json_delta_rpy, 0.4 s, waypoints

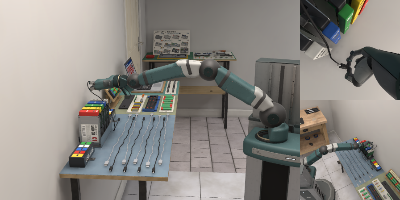R 264 -840 254, -36 -93 -9, 93 -37 3, 0, tips 16 38 107, 25 50 108, 6 44 69. Base. Camera 1588 312 681, -81 -50 -29, -52 85 -2

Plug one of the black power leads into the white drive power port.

{"arm": {"position": {"x": 3.7, "y": -8.0, "z": -2.5}, "rotation": {"roll": -0.1, "pitch": -0.1, "yaw": 0.0}, "thumb": {"thumb_x": 2.3, "thumb_y": 8.1, "thumb_z": -4.5}, "index": {"index_x": -3.8, "index_y": -5.6, "index_z": -3.9}, "middle": {"middle_x": 0.0, "middle_y": 0.0, "middle_z": -1.5}}, "base": {"forward": 0.1, "left": 0.0, "turn_left": 0.0}}
